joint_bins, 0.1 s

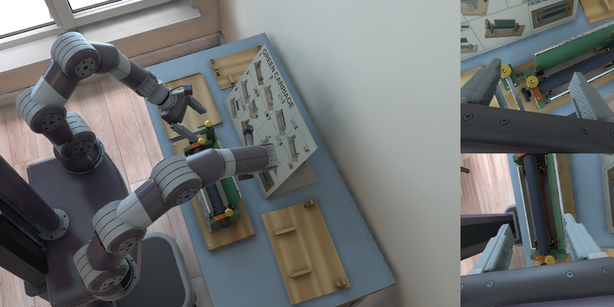R joints -12 31 24 72 -148 -68 -89, 454 9 228, -29 43 -85, 95 0 -32, 69. L joints 20 -10 51 114 -87 -30 -139, 414 196 208, 53 -34 -77, -55 -84 0, 94. Torso joints 717. Base. Camera 270 -590 1474, 14 45 -88, 94 -34 -2

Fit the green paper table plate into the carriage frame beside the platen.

128 126 128 130 127 129 129 255 128 128 128 128 128 128 128 255 128 128 128 128
